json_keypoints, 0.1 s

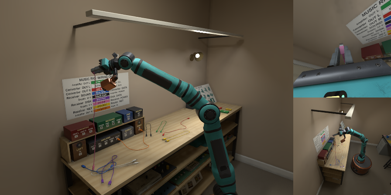R 797 380 629, 92 28 -27, 11 -85 -52, 15. Camera -100 1122 733, 55 -80 -24, -82 -57 -1
{"arm": {"points": [686.9, 345.4, 661.8, 795.4, 394.3, 638.2, 799.1, 364.9, 620.1]}}

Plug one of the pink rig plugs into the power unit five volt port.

{"arm": {"points": [688.1, 346.1, 709.3, 797.3, 388.7, 681.9, 799.5, 371.7, 671.4]}}
